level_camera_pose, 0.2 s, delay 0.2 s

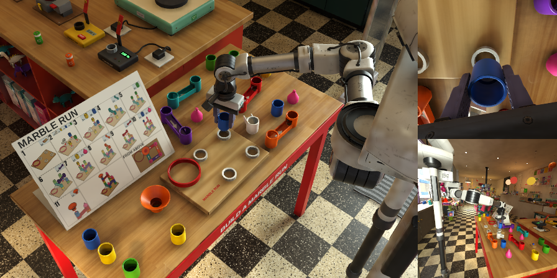R 47 1059 1026, 0 100 1, -89 0 46, 41. Base. Camera 1145, 0 74 67, 100 0 0
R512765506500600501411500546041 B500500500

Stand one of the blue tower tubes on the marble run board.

R512767505500600501411500546031
